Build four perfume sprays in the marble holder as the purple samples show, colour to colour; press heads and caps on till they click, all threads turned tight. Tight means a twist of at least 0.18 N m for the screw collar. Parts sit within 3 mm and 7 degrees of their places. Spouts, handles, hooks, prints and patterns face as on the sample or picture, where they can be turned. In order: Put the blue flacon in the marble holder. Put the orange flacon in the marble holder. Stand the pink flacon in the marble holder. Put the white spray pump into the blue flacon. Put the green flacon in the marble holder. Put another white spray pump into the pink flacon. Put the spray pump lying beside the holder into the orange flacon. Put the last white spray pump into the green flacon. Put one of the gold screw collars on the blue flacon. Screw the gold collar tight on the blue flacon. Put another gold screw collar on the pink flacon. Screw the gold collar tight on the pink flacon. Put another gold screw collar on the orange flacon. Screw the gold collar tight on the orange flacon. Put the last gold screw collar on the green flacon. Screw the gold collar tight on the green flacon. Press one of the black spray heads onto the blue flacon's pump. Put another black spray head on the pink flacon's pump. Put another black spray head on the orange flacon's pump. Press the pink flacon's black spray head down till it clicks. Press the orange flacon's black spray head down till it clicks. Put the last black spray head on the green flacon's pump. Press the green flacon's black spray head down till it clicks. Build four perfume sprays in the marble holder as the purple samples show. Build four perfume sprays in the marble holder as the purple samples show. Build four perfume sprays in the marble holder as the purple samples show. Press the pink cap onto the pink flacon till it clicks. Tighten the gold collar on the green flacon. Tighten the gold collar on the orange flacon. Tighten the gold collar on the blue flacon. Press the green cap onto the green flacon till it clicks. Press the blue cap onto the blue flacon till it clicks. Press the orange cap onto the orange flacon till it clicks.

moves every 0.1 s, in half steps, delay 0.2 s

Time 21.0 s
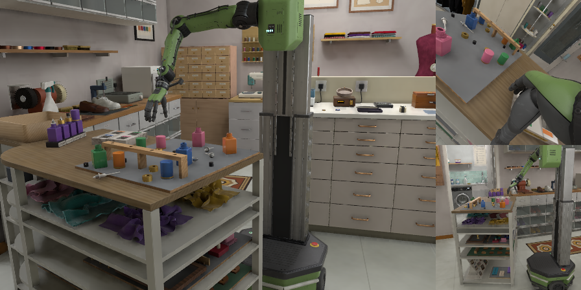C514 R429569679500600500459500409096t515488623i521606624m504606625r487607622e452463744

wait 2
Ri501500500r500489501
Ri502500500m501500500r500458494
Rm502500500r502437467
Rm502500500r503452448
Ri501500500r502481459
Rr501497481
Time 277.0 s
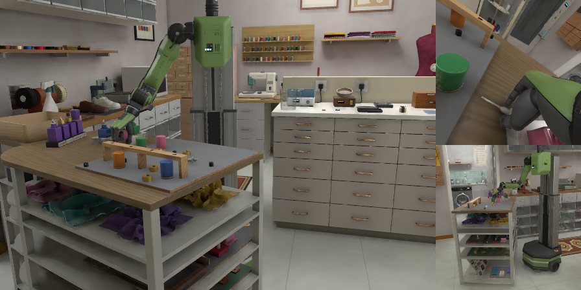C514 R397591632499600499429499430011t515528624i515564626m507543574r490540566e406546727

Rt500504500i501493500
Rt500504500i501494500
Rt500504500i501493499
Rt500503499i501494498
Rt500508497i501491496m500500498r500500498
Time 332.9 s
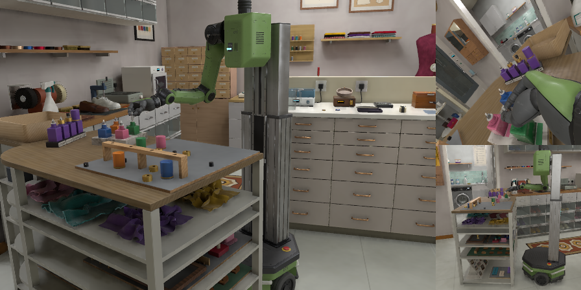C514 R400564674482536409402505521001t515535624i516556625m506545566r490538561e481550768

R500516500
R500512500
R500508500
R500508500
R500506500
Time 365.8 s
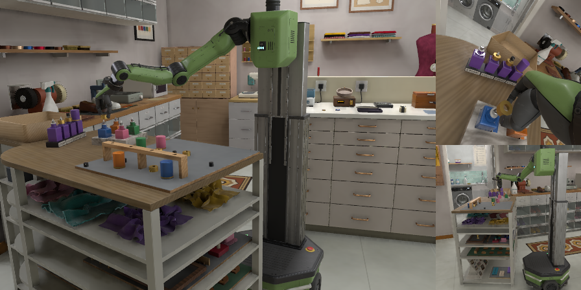C514 R372562660499600500415499553014t515527624i515567625m507544566r490542559e451520695

R496516488
R499516494
R501516498500498500500
R500512500
R500508500500498500500
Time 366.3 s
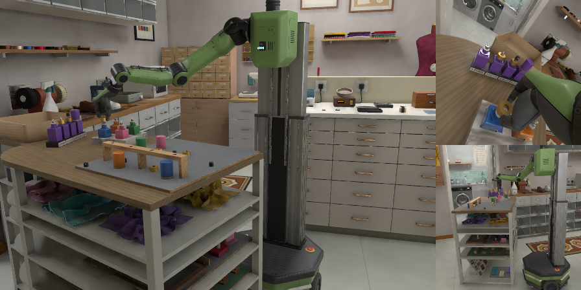C514 R371565659499600499414500551014t515527624i515567625m507544566r490542559e451520693

R500504500
hold
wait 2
R502500501
R503504502500502500500
R502506504
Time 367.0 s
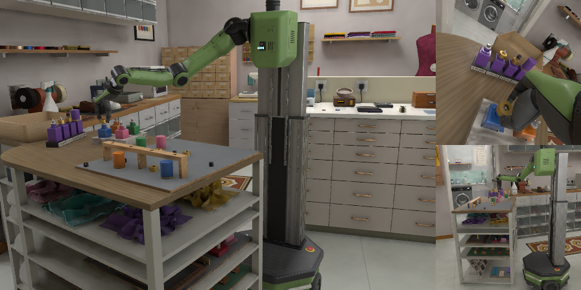C514 R371567659500600499413500550014t515527624i515567625m507544566r490542559e452521693

R503510502500500500500
R502510501500498500500
R500512500
R500508500500498500500
hold
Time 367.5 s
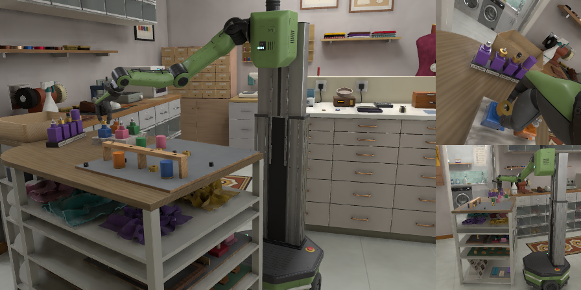C514 R371569659500600499413500550014t515527624i515566625m507544566r490542559e452522694

Rt501505499
R500500500
hold
Rt500502500i500498500
Rt500499500i500499500
Rt500498500i500501500
Rt500497500i500503500
Rt500497500i500504500
hold
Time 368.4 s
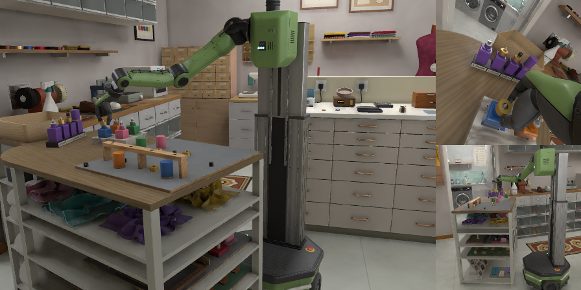C514 R371570659500600499413500549014t515526624i515566625m507544566r490542559e452522694

Rt500498500i500502500m500499503r500499503
Rt501498500i500502500m500499505r500499505
Rm500500506r500499505
Rt500498500r500500504
Rm500500503
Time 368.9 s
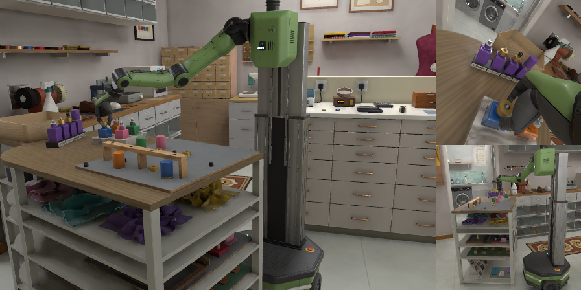C514 R371570659500600499413500549019t515523624i515571625m507543569r490541562e452522694

hold
Rr500500501
R500498497
R498494496500498500500
R496492495500494500500
R497494498503494500500
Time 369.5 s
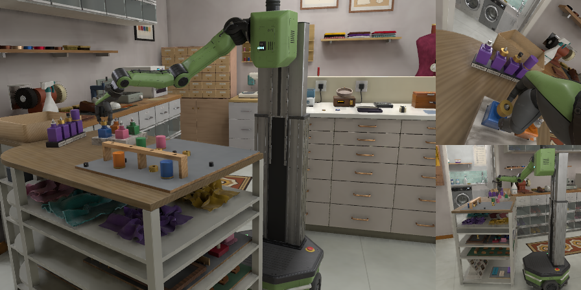C514 R371570659500600499413500549022t515521624i515572625m507543574r490540566e452522694

R498498499
R500500500501498498500
hold
hold
Rt500503500i500497500
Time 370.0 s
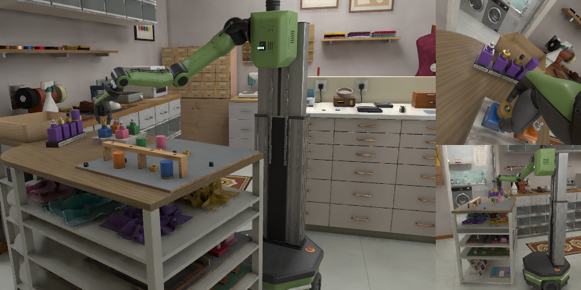C514 R371569659500600500411500546022t515521624i515572625m507543574r490540566e452521693

Rt500504500i500496500
Ri500496500
Rt500503500i500496500
Rt500503500i500496500
Rt500498500i500498500
Rt500503499i500497499r500500499
Rt501508498i501493498m500500497r500500497
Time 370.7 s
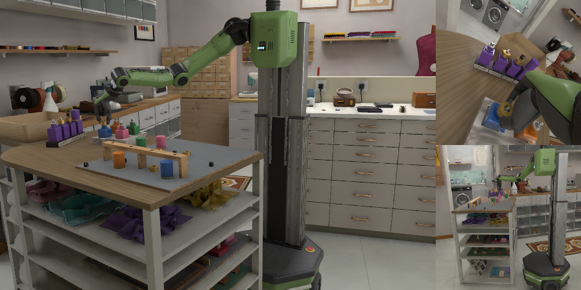C514 R371569658500600500411500546016t515524624i515567625m507543574r490540566e452521693

Rt501509499i501492498
Ri501492498m500500497r500500497
Rt501508499i501491498m500500497r500500497
Rt500509498i501490498m500500497
Rt500510498m500500497r500500497
Rt501510498m500500497
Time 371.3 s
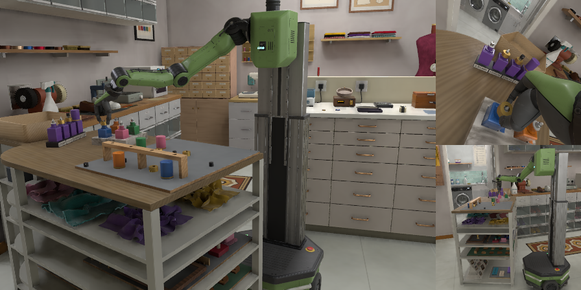C514 R371569658501600500411500546014t515526624i515566625m507543569r490541561e452521693

Ri502490497m500500497r500501497
Ri502489497m500500497
Rt501511497r500501498
Rm500501498r500501498
Rr500501499
hold
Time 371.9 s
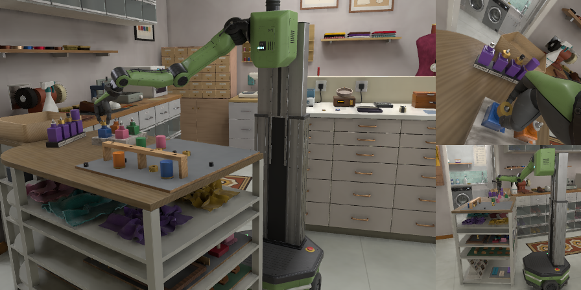C514 R371569658501600500411500546014t515526624i515565625m507544564r490542557e452521693

Rt501512497i501488497r500501500
hold
Ri502488497
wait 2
Rt501507498i501494498m500500501r500500501
Rt500496500i500504500m500500502r500499502
Rt498495500i501504500m500500503r500499502
Rt492498500i507502500m500500503r500499502
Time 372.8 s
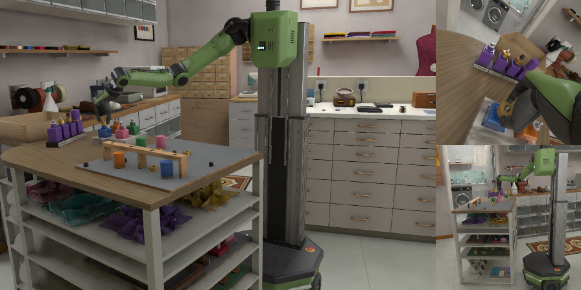C514 R371569658500600500411500546014t515526624i515566625m507544563r490543556e452521693

Rt486503500i513498500r500500502
Rt485507500i515493500m500500502r500500502
Rt490508500i509492500
Rt499510500i501491499r500500501
Rt507512499i494488497m500500501r500500501
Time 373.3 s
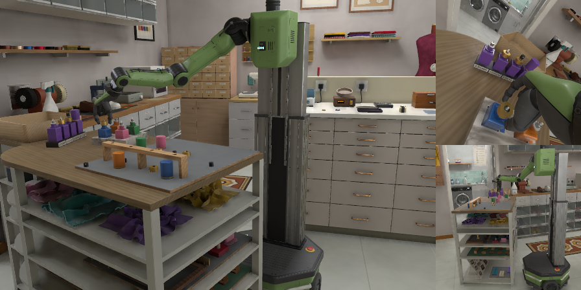C514 R371569658500600500411500546015t501526624i529566625m507544567r490542560e452521693

Rt511513499i492487496
Rt512508500i494490497m500500501
Ri494490497r500500501
Rt512507499i494490496
Rt512508497i493490495m500500501
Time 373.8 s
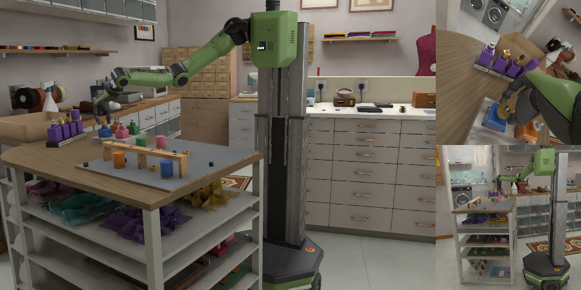C514 R371569658500600500411500546004t500534624i529560625m507544569r490542561e452521693

Rt513509497i493489495
Rt513511496i493489495
Rt512512496i494488496
Rt511514496i496488496
Ri498487496
